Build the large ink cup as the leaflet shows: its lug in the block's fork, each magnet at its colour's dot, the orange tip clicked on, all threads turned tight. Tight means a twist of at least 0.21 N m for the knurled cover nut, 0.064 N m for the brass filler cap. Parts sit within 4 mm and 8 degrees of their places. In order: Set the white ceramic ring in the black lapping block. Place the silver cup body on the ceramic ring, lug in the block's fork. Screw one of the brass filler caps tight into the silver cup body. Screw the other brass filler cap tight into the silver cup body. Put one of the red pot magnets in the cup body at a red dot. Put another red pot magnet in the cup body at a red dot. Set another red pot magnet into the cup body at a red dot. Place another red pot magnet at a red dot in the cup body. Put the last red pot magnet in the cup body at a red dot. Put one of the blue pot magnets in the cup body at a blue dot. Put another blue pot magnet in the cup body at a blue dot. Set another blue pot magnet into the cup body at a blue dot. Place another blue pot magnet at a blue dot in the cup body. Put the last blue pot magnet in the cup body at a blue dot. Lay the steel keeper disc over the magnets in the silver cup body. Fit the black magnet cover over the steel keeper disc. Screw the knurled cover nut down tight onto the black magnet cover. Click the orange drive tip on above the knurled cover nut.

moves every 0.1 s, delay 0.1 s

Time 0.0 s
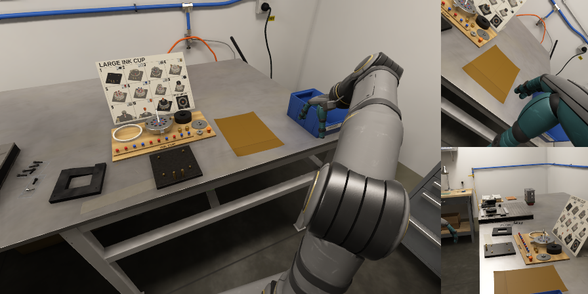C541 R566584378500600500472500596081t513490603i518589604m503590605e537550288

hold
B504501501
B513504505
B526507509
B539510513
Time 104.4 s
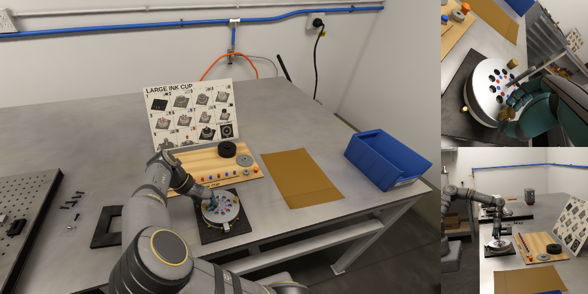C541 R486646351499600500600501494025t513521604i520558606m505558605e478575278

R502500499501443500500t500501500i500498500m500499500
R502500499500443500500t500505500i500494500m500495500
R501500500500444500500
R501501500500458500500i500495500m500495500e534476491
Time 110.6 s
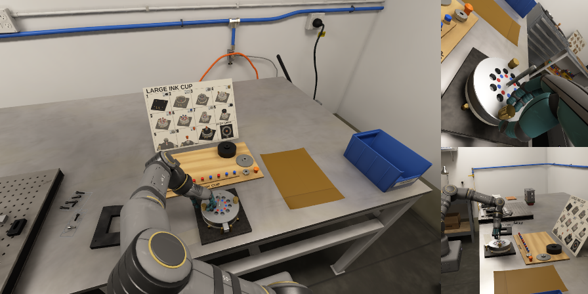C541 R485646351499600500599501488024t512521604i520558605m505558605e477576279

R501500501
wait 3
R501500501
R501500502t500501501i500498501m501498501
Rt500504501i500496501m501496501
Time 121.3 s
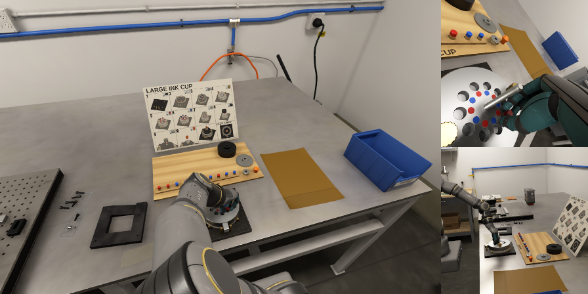C541 R505647350500600500584500554009t513528605i520548605m506550606e493560267

Rm500504499
Rt500498499m500502499
hold
hold
hold
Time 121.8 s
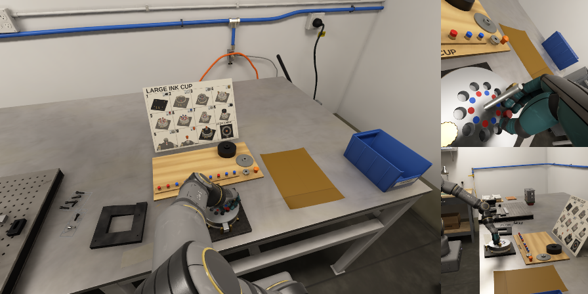C541 R505647350500600500584500554016t513525604i520553605m506554605e493560267

hold
R501494501
R500487501t500497500i500503500m500503500
R499474502
R497464505
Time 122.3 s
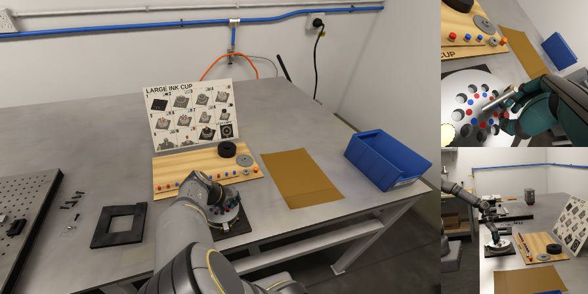C541 R505645350500600500584500554019t513523604i520555605m506555605e494559266

R492456511500499500500
R485455519
R475461530500498500500
R467471540500498500500
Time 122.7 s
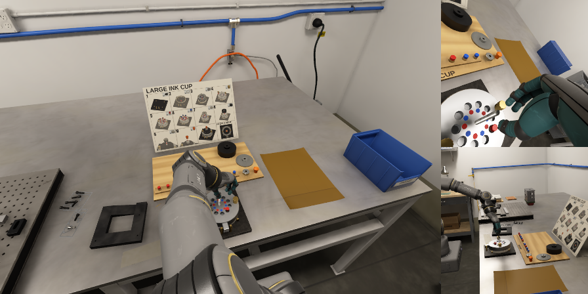C541 R501630355500600500584500555022t513522604i520556605m506557605e498557265

R460485548500497500500
R457498551500496500500
R457512551500496501500
R460524548500496501500
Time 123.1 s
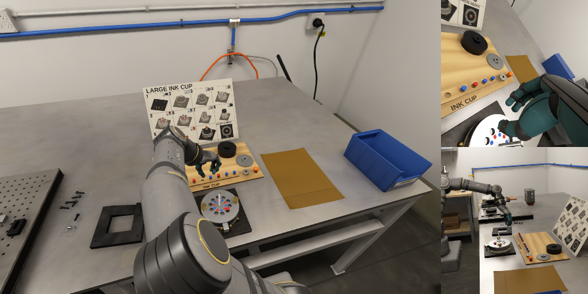C541 R487625370501600500582499558022t513522604i520556605m506557605e490562277

R467537540500497501500
R475546531
R484550520
R491548512501499501500e490523515
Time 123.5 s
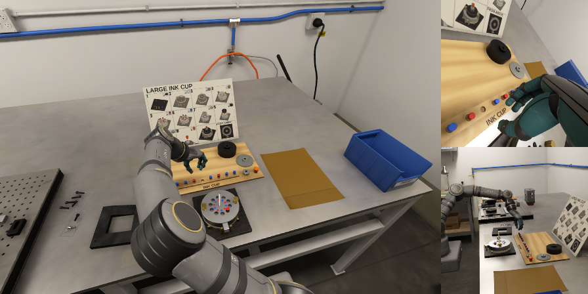C541 R476637383501600499580500560022t513522604i520556605m506557605e481575291

R497538505
R500526502
R501514501
hold
